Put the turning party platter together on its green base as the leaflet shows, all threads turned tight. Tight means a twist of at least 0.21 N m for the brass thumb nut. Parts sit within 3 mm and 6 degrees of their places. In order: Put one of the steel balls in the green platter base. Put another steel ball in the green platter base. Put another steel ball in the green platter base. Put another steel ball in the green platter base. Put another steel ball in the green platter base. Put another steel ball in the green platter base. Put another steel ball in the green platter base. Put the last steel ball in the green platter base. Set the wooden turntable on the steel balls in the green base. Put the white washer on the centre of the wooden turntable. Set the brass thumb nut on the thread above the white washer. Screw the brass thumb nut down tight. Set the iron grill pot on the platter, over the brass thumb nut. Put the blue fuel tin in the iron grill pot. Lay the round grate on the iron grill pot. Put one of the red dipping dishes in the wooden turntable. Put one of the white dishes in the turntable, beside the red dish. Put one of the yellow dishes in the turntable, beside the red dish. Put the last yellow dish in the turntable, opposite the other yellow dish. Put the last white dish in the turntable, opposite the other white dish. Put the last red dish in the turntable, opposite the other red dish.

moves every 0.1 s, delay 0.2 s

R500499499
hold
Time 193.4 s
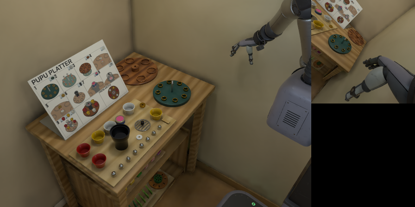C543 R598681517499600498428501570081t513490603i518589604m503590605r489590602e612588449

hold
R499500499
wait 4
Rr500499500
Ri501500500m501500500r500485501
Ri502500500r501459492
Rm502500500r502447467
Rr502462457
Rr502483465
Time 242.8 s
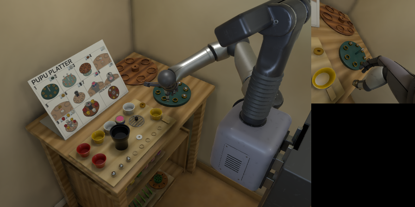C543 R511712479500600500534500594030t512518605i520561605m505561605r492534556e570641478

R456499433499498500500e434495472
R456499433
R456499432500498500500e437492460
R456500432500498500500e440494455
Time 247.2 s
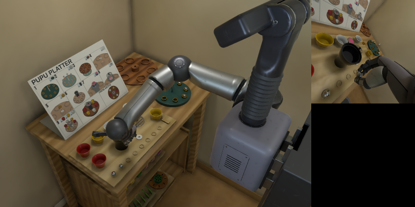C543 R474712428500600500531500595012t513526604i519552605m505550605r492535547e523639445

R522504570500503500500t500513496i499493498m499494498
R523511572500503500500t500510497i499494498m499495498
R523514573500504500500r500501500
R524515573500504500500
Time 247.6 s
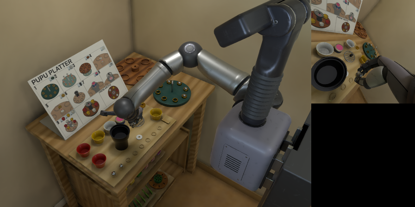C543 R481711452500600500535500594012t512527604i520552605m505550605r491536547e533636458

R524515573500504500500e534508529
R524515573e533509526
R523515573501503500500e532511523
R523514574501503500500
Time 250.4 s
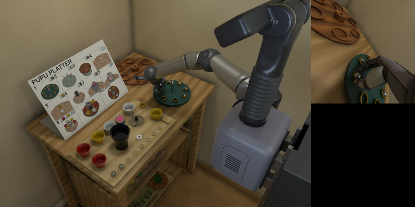C543 R504736525500600500545500589027t512519604i520559605m505559605r491536549e552655473

R500467497500499500500m500499500r500499504
R498453493500496500500m500497500r500499504
R496442486500491500500
R491445472500487500500
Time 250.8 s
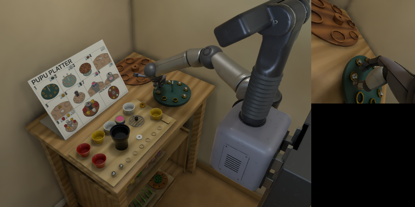C543 R503726524500600500543500590030t512518605i520561605m505561605r491534554e555649475

R486458456500484500500
R481474442500482500500e510477500
R478487433500481500500e503484498
R477494430500480500500e497490497
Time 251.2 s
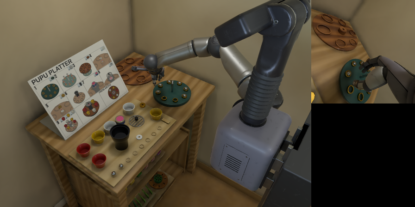C543 R499713512500600500527500596030t512518605i520561605m505561605r491534555e561639476

R477497428500480500500
R476498428500479500500
R476499428500479500500
R476499428500479500500
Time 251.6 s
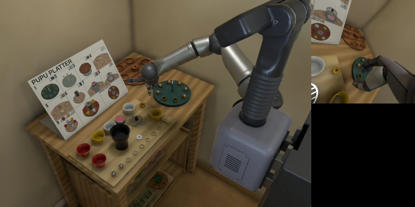C543 R492713493500600500509500600030t512518605i520561605m505561605r491534555e559635474

R477499428500478500500
R477499428500478500500
R477499427499478500500e472498484
R476500428499478500500e470500482
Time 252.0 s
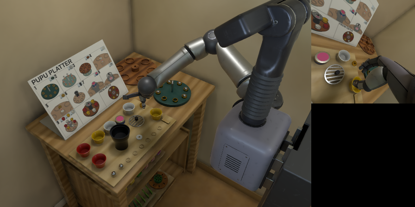C543 R485712471500600501486499599030t512518605i520561605m505561605r491534555e551633470

R476500428499478500500e468501479
R476500428500478500500e467500476
R477499428500479500500e466501473
R477499428500480500500e466503471
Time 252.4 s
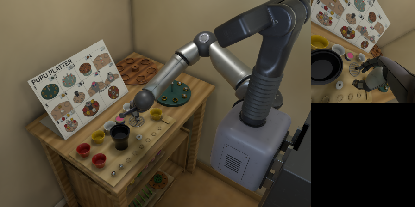C543 R476713446500600500460500592030t512518605i520561605m505561605r491534555e542633464

R477499428500480500500
R477507431500481500500
R479520437500482500500
R483535449500485500500
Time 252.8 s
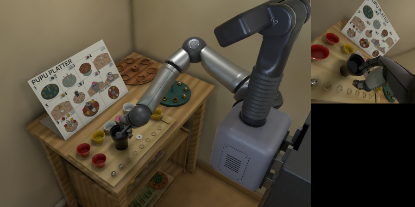C543 R470713427500600500444500583030t512518605i520561605m505561605r491534555e531634455

R489547464499488500500
R494550479499492500500
R498545489
R500532495
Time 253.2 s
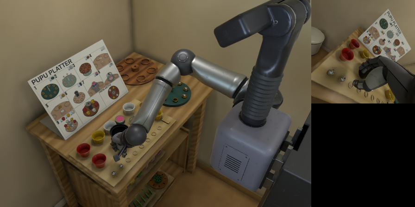C543 R465725414501600500433500574030t512518605i520561605m505561605r491534555e523642446

R501519498
hold
hold
hold
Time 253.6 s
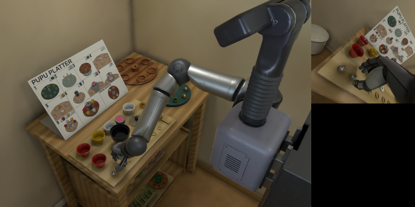C543 R465733413500600500432501573030t512518605i520561605m505561605r491534555e521647445

hold
R500499499
hold
Re503511506
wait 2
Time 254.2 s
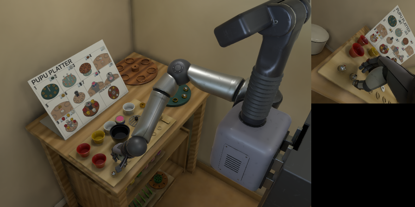C543 R465733413500600500432500573030t512518605i520561605m505561605r491534555e521647445

hold
hold
hold
hold
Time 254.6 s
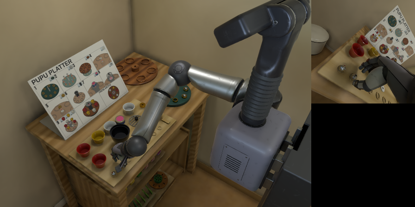C543 R465733413500600500432501573030t512518605i520561605m505561605r491534555e522649446

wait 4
R500508500t500505500i500495500m500495500
R500516501
R500519500t500505500i500495500m500495500
R500516500t500505500i500495500m500495500
R500510499t500504500i500495500m500495500
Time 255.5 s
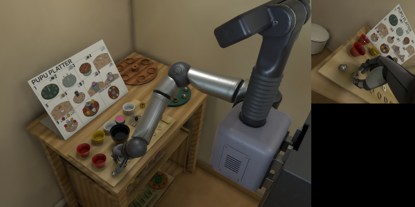C543 R465737413500600500432501573021t512522605i520556605m505556605r491534555e522652445

Rt500504500i500495500m500495500
R500502500t500499500i500495500m500495500
Rt500502499i500499499m500499499
Rt501509497i499497498m500497498r500500499
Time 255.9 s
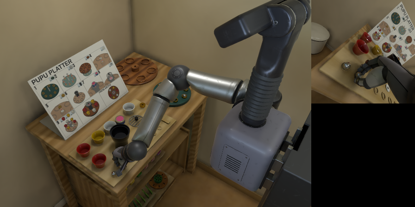C543 R465739413500600500432500573015t512523605i520551606m505551606r491534555e521653445

Rt502517495i499495498m500495497r500500497
Rt502519494i498493498m500493497
hold
Rt502516495i498492498m499492497r500500498
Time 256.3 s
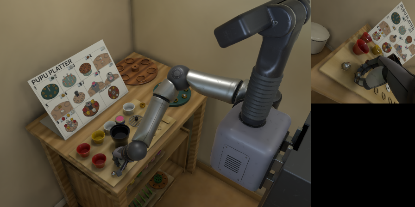C543 R465740413500600500432501573012t512527604i520551605m506551605r491534553e521653445

Ri499492497r500500498
R500498500r500500498
R500489500
R501477501r500501498
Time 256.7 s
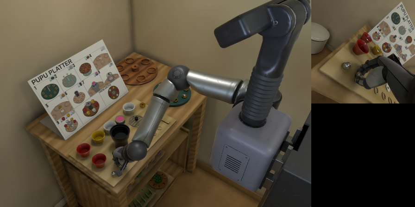C543 R465739413500600500432501573012t512527604i520551605m505551605r491534550e521653445

R503461504501503500500
R507449508501507500500
R512442518500512500500r500501498
R519443529500516500500e523465526
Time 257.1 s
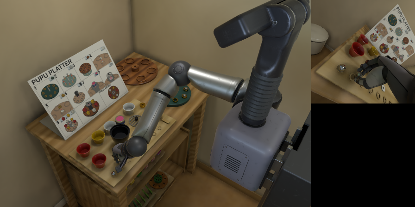C543 R466730415500600500434500575011t512527604i520551605m505551605r491535549e523647447

R526454542500519500500e529471531
R532467551500521500500e534480535
R536480557500522500500
R538490560500523500500
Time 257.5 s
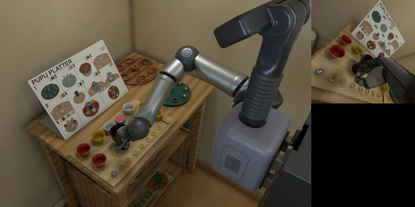C543 R472715426500600500448500586011t512527604i520551605m505551605r491536547e531637455

R539496562500523500500
R539499563501524499500
R539499563501524499500
R539500562500525499500e542502525
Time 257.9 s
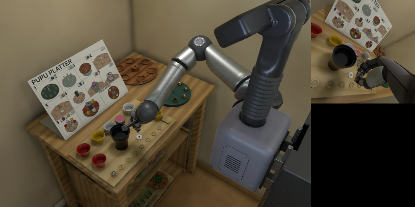C543 R484713445499600500471500596011t512527604i520551605m505551605r491536547e543635466

R540500562500525500500
R540500562500525500500
R540500563501525500500
R539500562501525500500
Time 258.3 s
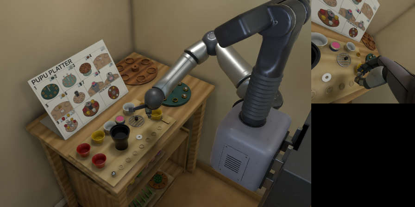C543 R496713464500600499497501600011t512527604i520551605m505551605r491536547e556635473

R539499562501524500500
R539500562500523500500
R539502562500523499500e535508508
R538507561500522499500e532512507
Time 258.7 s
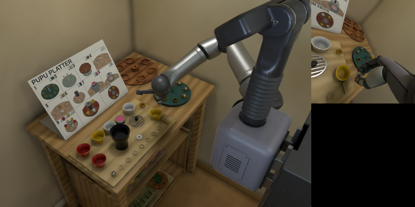C543 R508713484499600500523500597011t512527604i520551605m505551605r491536547e569636477

R536518558500521499500e521514505
R533529552501519500500e511517504
R526542541501515500500e501521503
R518549528501511500500e492523502
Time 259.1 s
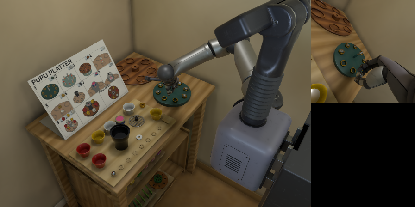C543 R520718502500600499544501590011t512527604i520551605m505551605r491536547e577639479

R511547516t501516495e489522501
R505538507e488518500
R502524502e493513500
hold
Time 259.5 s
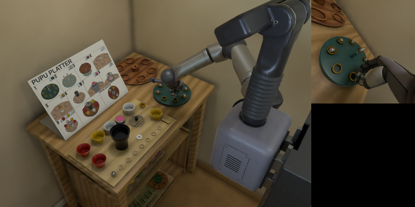C543 R524733510500600500553500585011t512527604i520551605m505551605r491536547e574646479

R500504499
hold
hold
hold
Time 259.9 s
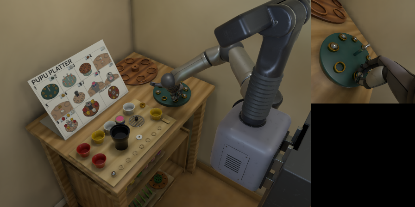C543 R525735510500600500553500585011t512527604i520551605m505551605r491536547e573648479

R501500499t500508498i499496499m500496499
Rt501500500i500499500m500499500
Rt500499500i500502500m500502500
R501501499t500498500i500503500m500503500
R501500499t500497500i500505500m500505500
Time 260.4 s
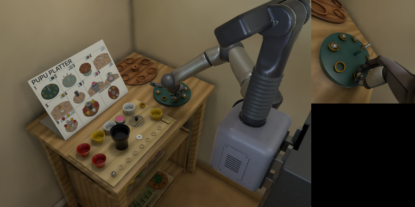C543 R525735510500600500553500585013t512525605i520551605m505551605r491536547e573648479

R501498499t500493499i500508500m500509500r500499502
R501494499t500494500m500511501r500499504
R500488499m501509501r500499504
R499475498500499500500m501502500r500499505
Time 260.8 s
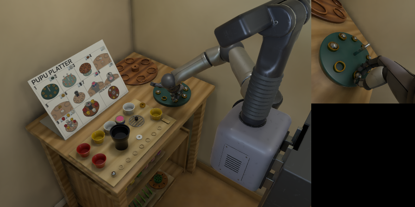C543 R525735510500600500553500585027t512519604i520559605m505559605r491535549e574648479

R496461494500497500500r500499504
R490450485500493500500m500498500r500499504
R484447473500489500500
R476454460500485500500
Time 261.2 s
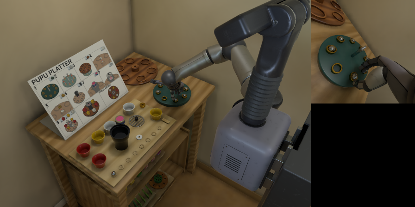C543 R524726509500600500550500586031t512517605i520560605m506561605r491534554e577643479

R469465449500482500500
R464478442500480500500
R462488437500479500500e473492495
R461495436500478500500
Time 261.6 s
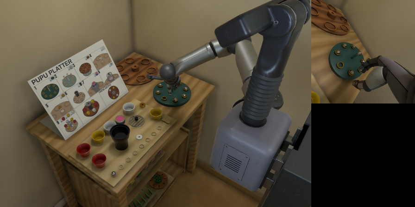C543 R517714498500600500537500593031t512517605i520560605m505561605r491534555e575637478

R461498435500478500500
R461499435500478500500
R461499434500477500500
R461500434500477500500
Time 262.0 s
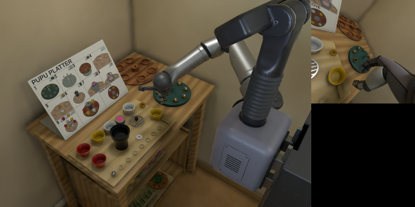C543 R503712476500600500512500599031t512517605i520560605m505561605r491534555e564635476

R461500435500476500500e457499481
R461500435500476500500e456503478
R460499435500476500500
R460499435499477500500
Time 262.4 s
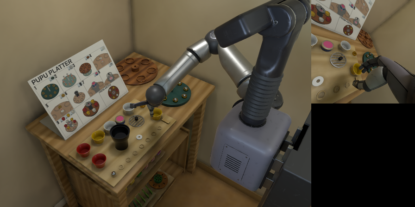C543 R493712459500600500490500600031t512517605i520560605m505561605r491534555e550634470

R460499434499477500500
R461499434499478500500
R461500435500478500500
R461502435500479501500
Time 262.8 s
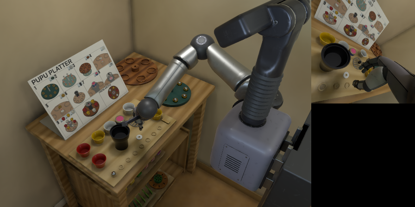C543 R480712439500600500466500594031t512517605i520560605m505561605r491534555e537635461

R461506436500479501500e465513461
R464515438500480501500e467519460
R467527443500481500500e471526462
R474539455500485500500
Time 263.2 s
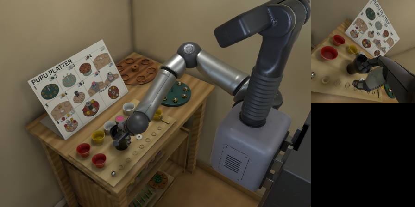C543 R468714420500600500445500584031t512517605i520560605m505561605r491534555e525638449

R481547467500489500500
R488546480
R494538490
R498525496499498501500
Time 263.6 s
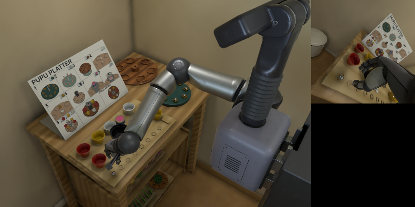C543 R459725406501600501433500574031t512517605i520560605m505561605r491534555e518648439

R500513498
hold
R501501499500500500500
hold
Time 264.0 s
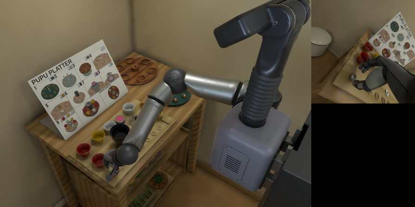C543 R458733405500600500431500573031t512517605i520560605m505561605r491534555e518651437

hold
R501508500t501505500i500496500m500496500
R501516500t501506500m500495500
R501519500i500496500m500495500
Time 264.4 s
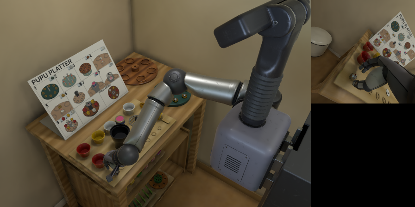C543 R458734405500600500431500573027t512519605i520559605m505559605r491534555e518652437

R500516500t500505500i500495500m500495500
R500510500t500504500m500495500
Rt500504500i500495500m500495500
Rt500500499i499495500m500494500
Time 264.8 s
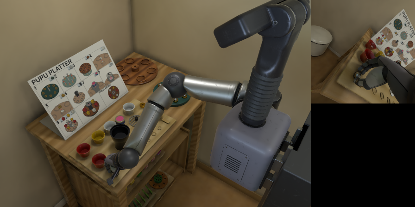C543 R458739405500600500431500573016t513524605i520553605m505553605r491534555e517655436

Ri499495500m500499500
Rt500503499i499500500m500499499
Rt501511498i500498499m500497498r500500499
R501500499t501517496i499496498m499494497r500500497
